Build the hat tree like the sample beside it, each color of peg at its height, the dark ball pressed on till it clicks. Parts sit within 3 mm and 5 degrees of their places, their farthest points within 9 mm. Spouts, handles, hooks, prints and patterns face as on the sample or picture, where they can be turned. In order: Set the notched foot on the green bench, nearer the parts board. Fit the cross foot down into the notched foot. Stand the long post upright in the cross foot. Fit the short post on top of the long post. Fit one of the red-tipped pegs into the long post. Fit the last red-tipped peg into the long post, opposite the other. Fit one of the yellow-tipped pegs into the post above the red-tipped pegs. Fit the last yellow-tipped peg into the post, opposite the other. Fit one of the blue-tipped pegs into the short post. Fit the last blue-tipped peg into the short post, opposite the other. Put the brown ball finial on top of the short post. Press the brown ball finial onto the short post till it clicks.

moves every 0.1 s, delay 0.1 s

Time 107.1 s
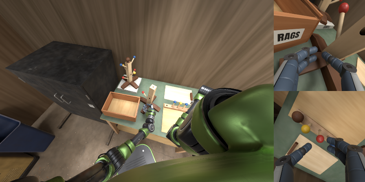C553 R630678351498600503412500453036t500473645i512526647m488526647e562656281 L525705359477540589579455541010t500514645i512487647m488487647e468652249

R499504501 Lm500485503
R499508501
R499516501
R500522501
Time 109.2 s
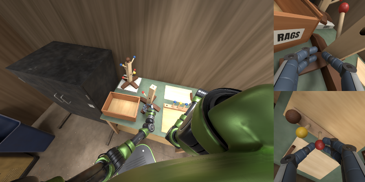C553 R629687351498600503412500453015t500483645i512515647m488515647e560656279 L525705359477540589579455541010t500514645i512487647m488487647e468652249

Rt500525487i500481491m500482491
Rm500481492
Ri500480491
Rt500523489
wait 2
R500497501
R500494501
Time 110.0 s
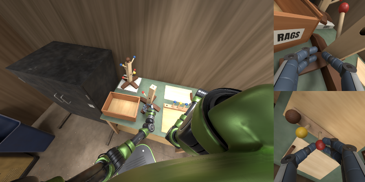C553 R629687351498600503412500453013t500485644i512515646m488514646e560656279 L525705359477540589579455541010t500514645i512487647m488487647e468652249

R500488500
R499483500
R499478498500500501500
R497476495501500503500
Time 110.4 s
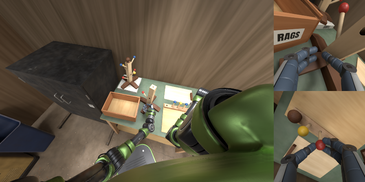C553 R629683351498600503412500453013t500485644i512515646m488514646e561656280 L525705359477540589579455541010t500514645i512487647m488487647e468652249

R493478487503501506500
R487483480505502510500 Lm500487504
R479492475507503515500
R471500475509503519500
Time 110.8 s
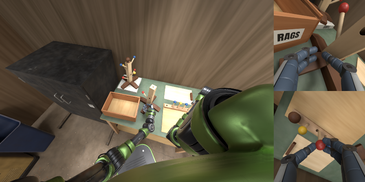C553 R627676346490599508411495455013t500485644i512515646m488514646e561656278 L525705359477540589579455541010t500514645i512487647m488487647e468652249

R463506481511503520500
R458510488513503521500
R454511496513503521500
R453512501513503521500
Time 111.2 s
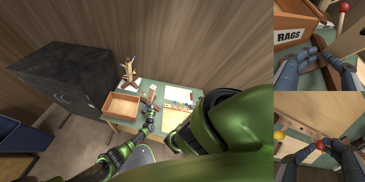C553 R613678341468592522413480456013t500485644i512515646m488514646e554658270 L524705359477540589579455541010t500514645i512487647m488487647e468652249

R452511504513503521500 Lm500486503
R451511506514503521500
R451510507514503521500
R450510506514503521500
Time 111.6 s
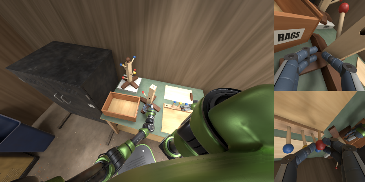C553 R597682343448577537418466455013t500485644i512515646m488514646e545658263 L525705359477540589579455541010t500514645i512487647m488487647e468652249

R451510506513503521500
R451509506513503521500
R453509507512503521500
R455510507512503520500
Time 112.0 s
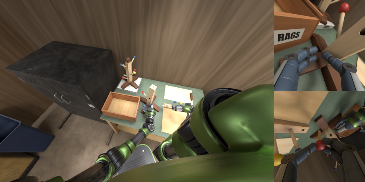C553 R579684345433555549426454451013t500485644i512515646m488514646e536657256 L525705359477540589579455541010t500514645i512487647m488488647e468652249

R461510508510503518500
R469510507508503514500
R479508506505502510500
R487507504503501506500
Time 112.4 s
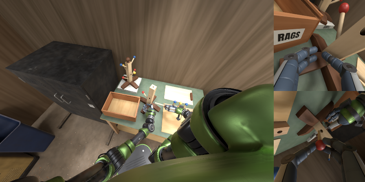C553 R567687348426537556434447448013t500485644i512515646m488514646e532656251 L525705359477540589579455541010t500514645i512487647m488488647e468652249

R494504503
Lm500485503
hold
hold
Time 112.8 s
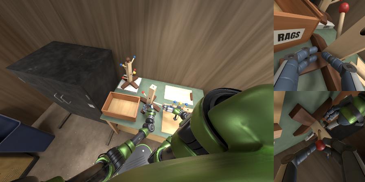C553 R564688349425531558436444447013t500485644i512515646m488514646e531656250 L525705359477540589579455541010t500514645i512487647m488487647e468652249

R499500502
R497500503
R496499505499499500500
R495500507499498499500
R494501507
